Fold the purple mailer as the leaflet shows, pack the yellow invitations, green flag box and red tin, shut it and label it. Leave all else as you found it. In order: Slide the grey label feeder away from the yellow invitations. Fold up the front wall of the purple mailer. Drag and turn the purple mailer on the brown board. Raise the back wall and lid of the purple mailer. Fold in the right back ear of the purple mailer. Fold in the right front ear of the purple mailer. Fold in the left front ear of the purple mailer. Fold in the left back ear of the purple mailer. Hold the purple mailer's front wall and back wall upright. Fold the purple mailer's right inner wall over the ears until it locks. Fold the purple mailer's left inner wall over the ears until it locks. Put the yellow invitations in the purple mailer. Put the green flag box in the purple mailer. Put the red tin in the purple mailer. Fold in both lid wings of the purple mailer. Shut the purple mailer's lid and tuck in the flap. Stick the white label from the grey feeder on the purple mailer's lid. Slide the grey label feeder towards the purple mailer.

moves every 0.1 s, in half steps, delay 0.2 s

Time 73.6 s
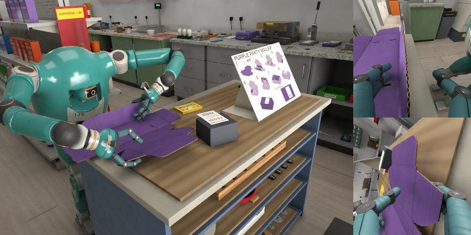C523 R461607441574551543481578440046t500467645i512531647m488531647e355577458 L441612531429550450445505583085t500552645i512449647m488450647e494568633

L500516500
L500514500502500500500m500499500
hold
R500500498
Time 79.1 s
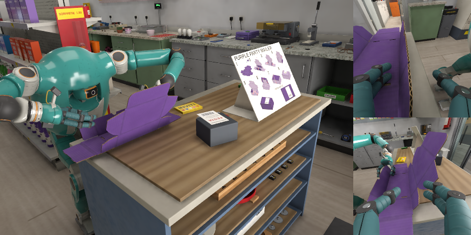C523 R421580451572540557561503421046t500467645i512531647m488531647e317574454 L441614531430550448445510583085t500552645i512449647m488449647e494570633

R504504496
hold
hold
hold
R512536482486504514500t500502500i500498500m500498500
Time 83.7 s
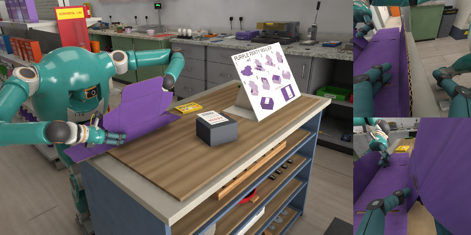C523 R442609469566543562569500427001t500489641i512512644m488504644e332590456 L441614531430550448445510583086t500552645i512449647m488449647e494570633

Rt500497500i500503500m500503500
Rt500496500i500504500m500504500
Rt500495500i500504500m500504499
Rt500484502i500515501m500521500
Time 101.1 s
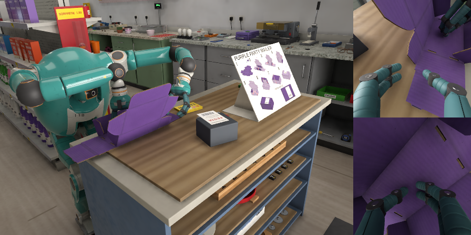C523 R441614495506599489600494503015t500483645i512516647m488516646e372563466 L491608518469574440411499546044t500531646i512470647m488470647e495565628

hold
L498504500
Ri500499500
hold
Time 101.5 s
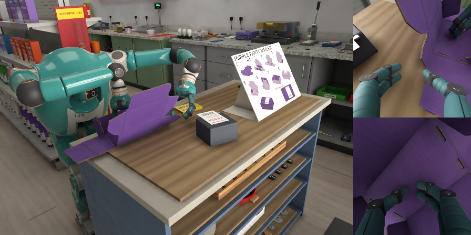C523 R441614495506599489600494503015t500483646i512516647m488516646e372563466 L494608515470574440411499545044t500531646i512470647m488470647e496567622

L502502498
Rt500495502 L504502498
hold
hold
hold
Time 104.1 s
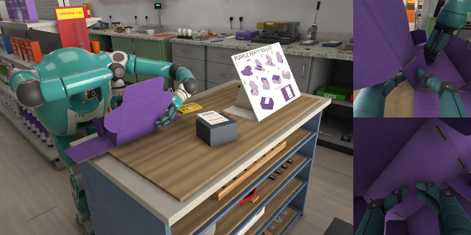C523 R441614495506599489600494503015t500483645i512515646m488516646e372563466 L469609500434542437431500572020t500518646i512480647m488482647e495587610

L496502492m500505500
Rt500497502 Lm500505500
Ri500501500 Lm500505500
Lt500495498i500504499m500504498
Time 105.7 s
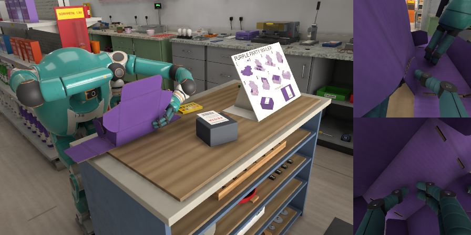C523 R441614496506599489600494503015t500484646i512516646m488516646e372563466 L468609498435542437431500572009t500513642i512484645m488490645e495588608

Lt500522502i500484501m500484501
Lt500517501i500493501
Rt500495501 Lt500511501i500500501
Lt500501500i500501500m500501500
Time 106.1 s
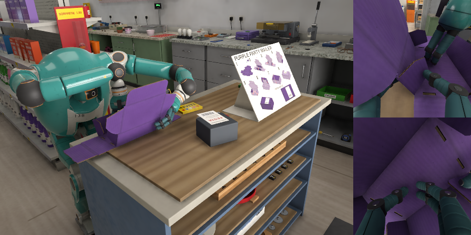C523 R441614496506599489600494503015t500484646i512516646m488516646e372563466 L468609498435542437431500572051t500536645i512466646m488471646e495588608

L500502500t500491499i500504499m500505499
L504502504m500504499
Rt500496502 L508500510t500492500
L514500516t500495500i500503500m500503500
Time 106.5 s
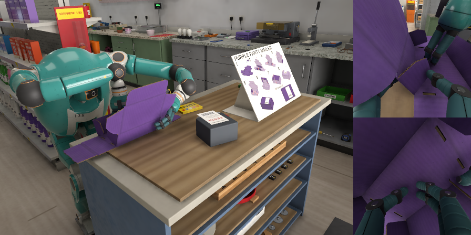C523 R441614495506599489600494503015t500483645i512516646m488516646e372563466 L468609498435542437431500572046t500534644i512469646m488473646e495588608

L518500520t500496500m500503500
L526500528504500496500t500496500i500503500m500501500
L530500538508500494500t500495500i500505500m500504500
L524498554512500490500t500495499i500506499m500505499e504464544
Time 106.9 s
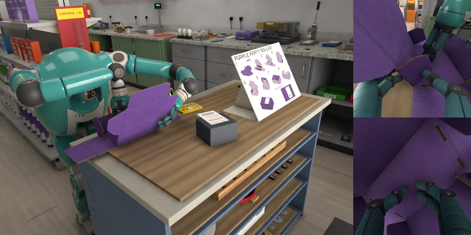C523 R441614495506599489600494503015t500483645i512516646m488516646e372563466 L472609503435544438431500572038t500529645i512471646m488476646e495587612

Rt500496503 L512498568514502486500t500503501i500499501m500494501e504448554
L483496574514500486500t500505501e498450568
L455498572512500488500e494454566
L464500546i500498500
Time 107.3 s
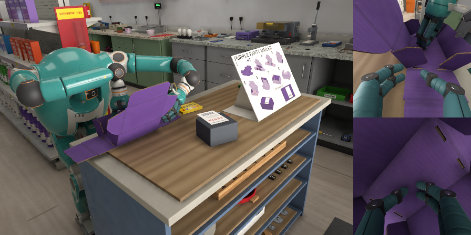C523 R441614495506599489600494503015t500483645i512516646m488516646e372563466 L475608514439554442431500572035t500527645i512474646m488476646e496580620

L488502514
hold
L502502498
Lt500501500i500499500
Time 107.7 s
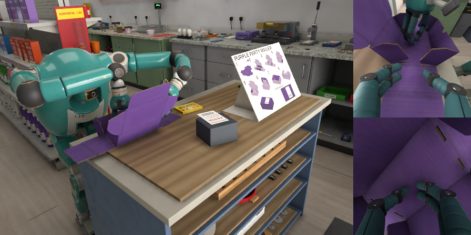C523 R441614496506599489600494503015t500484646i512516646m488516646e372563466 L469609523442559444431500572042t500530645i512471647m488471647e495573630

Lt500512502i500489502m500489502
Lt500536500i500468500m500468500
Lt500557490i500447493m500449494
Lt500559480i500441483m500444485
Rt500496501 Lt500539481i500457483m500455481
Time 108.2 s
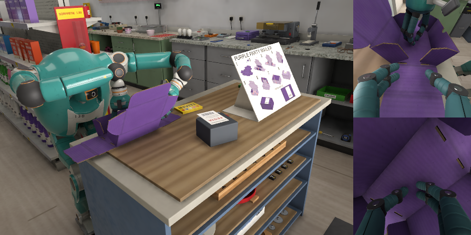C523 R441614496506599489600494503015t500484646i512516646m488516646e372563466 L469609523441558444431500572081t500551648i512453649m488453649e495574630

Lt500520486i500474485m500472484
Lm500487491
Lt500506495
Rt500496502 Lt500502497
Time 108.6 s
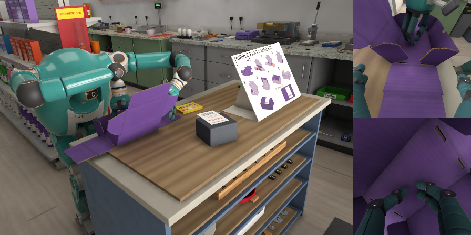C523 R441614495506599489600494503015t500483645i512516646m488516646e372563466 L469609523441558444431500572126t500598630i512401631m488400631e495574630

L498502496t500501499
L484508482494500506500
L470516468488500512500
L466518466488500512500
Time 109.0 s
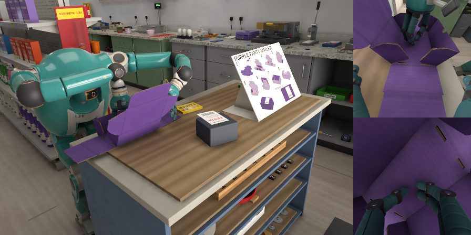C523 R441614495506599489600494503015t500483645i512516646m488516646e372563466 L468609522441558444431500572126t500602626i512398629m488398629e495575629

L470512468490500510500t500496504i500505503m500504503
L476506474494500506500t500488510i500513508m500513508
L484502484t500488510
Rt500496503 L492498492498500502500t500486511i500512508m500511507
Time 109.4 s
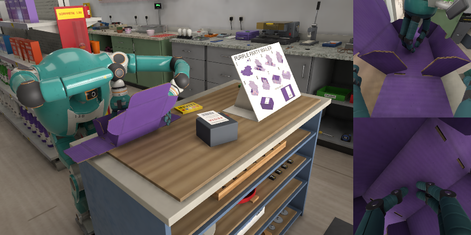C523 R441614495506599489600494503015t500483645i512516646m488516646e372563466 L461611515437548439431500572126t500601627i512400630m488400630e495582625

L496496496t500499500i500497498m500510506
L498496496500500500500t500502498m500513508
L498496496m500512508
L498498498m500511506
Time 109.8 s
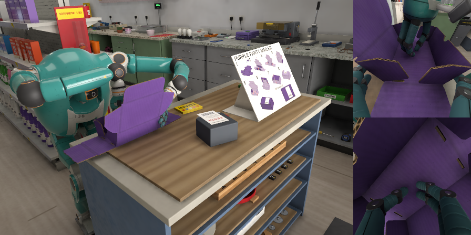C523 R441614496506599489600494503015t500484646i512516646m488516646e372563466 L459611514436547439431500572126t500591635i512407635m488414639e495582624

Lt500496503i500503502m500502501
L498500498t500485508i500511506m500510503
Lt500475512i500518511m500519506
Lt500474511i500519510m500524507
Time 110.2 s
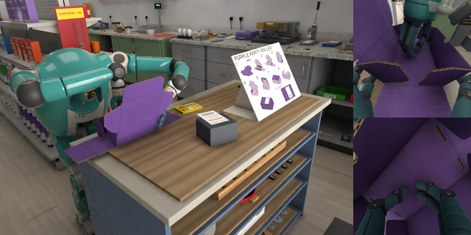C523 R441614496506599489600494503015t500484646i512516646m488516646e372563466 L459610513436547439431500572126t500593634i512405633m488420643e495582624

L498502498t500478508i500518507m500526507
Rt500496501 Lt500479508i500519507m500527507
Lt500475508i500519506m500529505
Lt500474508i500515505m500531504
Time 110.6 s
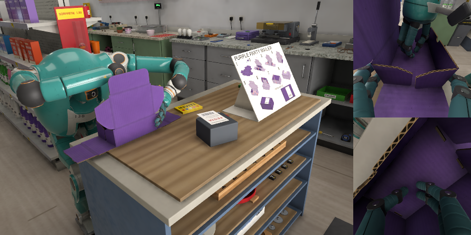C523 R441614496506599489600494503015t500484646i512516646m488516646e372563466 L458610514436547439431500572126t500576642i512424643m488430647e496582624

Lt500471508i500515505m500533503
Rt500496502 Li500516505
hold
Lt500471508
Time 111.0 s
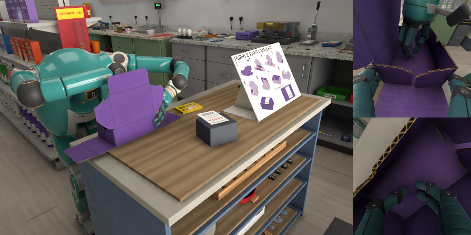C523 R441614495506599489600494503015t500483645i512516646m488516646e372563466 L459610514436547439431500573126t500577644i512431646m488431647e496582624

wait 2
L496508496502498498500
R500514500 L496512496504498496500t500472508i500517505m500533503
R500494500 L496516496504498496500
R500470500 L496520496504498496500
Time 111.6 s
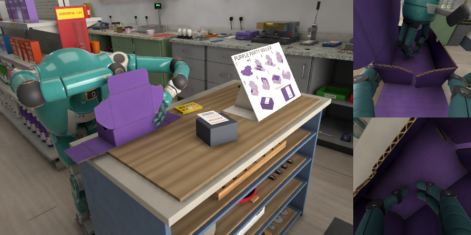C523 R441614495506599489600494503015t500483645i512516646m488516646e372563466 L459610514436548440432500573126t500578643i512431647m488432647e496582623

R502432496t500499501 L496522498506498496500t500473508i500517504
R504406492t500502499 L496526498506498496500t500463509i500515504m500527503
R508404488t500503498
R512410484e502436516
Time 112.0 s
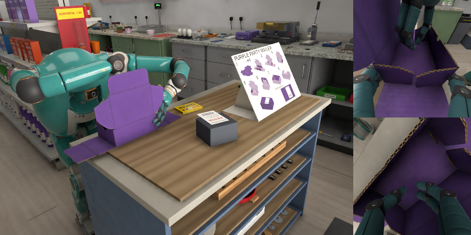C523 R441601495506599489600494503018t500480647i512516646m488516646e373557467 L459610514437550441432500573126t500579643i512432648m488433647e496581623

R516416480e500428520
R522422476t500501500e508442524
R534446464e518472524
R548468450e524484526
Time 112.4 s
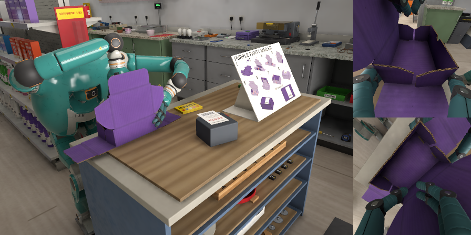C523 R444584492506599489600494503016t500483645i512516646m488516646e373546470 L459610514437550441432500573126t500578643i512431648m488432647e496580623

R554492442
R548504444t500495500i500504500m500506500
R514508464t500488500i500512500m500517500
R476504486m500519500
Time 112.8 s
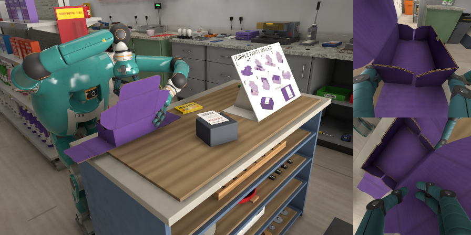C523 R454578481506599490600494503015t500483645i512517646m488514646e380543477 L459610514437550441432500573126t500578644i512431648m488432647e496581623

R440500500504502500500t500492500m500518501
R416502505510506500500m500513500e420496447
R402516495522512498500e396498439
R396528481536518498500m500503500e380522435
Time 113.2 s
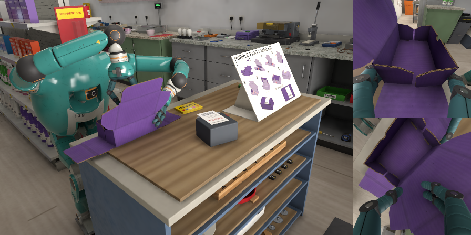C523 R446578480506599491600494502040t500472645i512527646m488532646e375543472 L459610514437550441432500573126t500578644i512431648m488432647e496581623

R392536463544524498500m500499501e374542439
R394538453548528496500m500493501e368546451
R400540443548530494500m500492500
R406542435548532492500m500493500
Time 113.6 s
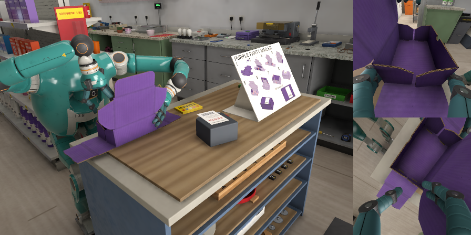C523 R421585474512597520598492482043t500471645i512528646m488535647e343549457 L459610514437550441432500573126t500578644i512431648m488432647e496581623

R414548429546534490500
R420558429546534488500
R428570433544536486500
R438582440540536486500
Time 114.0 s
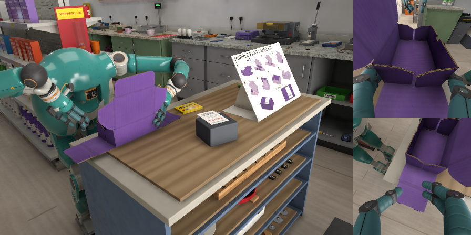C523 R404594462526586544591494459040t500471645i512528646m488528647e321557454 L459610514437550441432500573126t500578644i512431648m488432647e496581623

R448596454534534484500
R456604468530530482500
R472596486522524486500
R492582504514516490500
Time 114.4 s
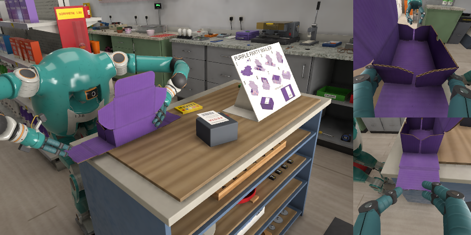C523 R390614451551564557575498434039t500471645i512528646m488528647e299567459 L459610514437550441432500573126t500578644i512431648m488432647e496581623

R516558522508508496500
R530536532e510514496
R534514532e512500496
R532496528
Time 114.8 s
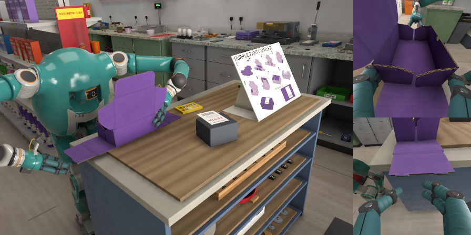C523 R392627454559557557570500428039t500471645i512528646m488528647e298572459 L459610514437550441432500573126t500578644i512431648m488432647e496581623

R522476518
R512462510
R508450504
R508448504
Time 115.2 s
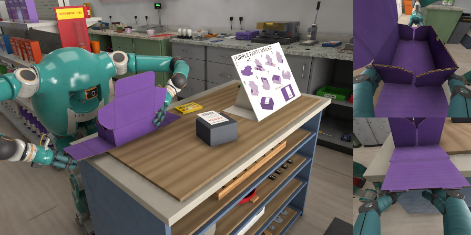C523 R397624459558558557570500428039t500471645i512528646m488528647e299571458 L459610514437550441432500573126t500578644i512431648m488432647e496580623

R508448504
R506452502
R504470500
hold
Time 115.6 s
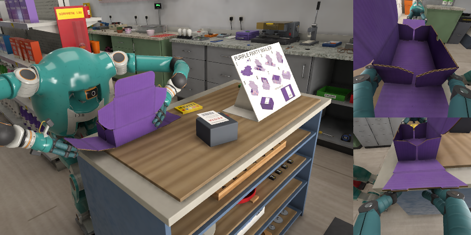C523 R398611460558558557570500428039t500471645i512528646m488528647e298566459 L459610514437550441432500573126t500578644i512431648m488432647e496580623

hold
Ri500499500
hold
hold
hold
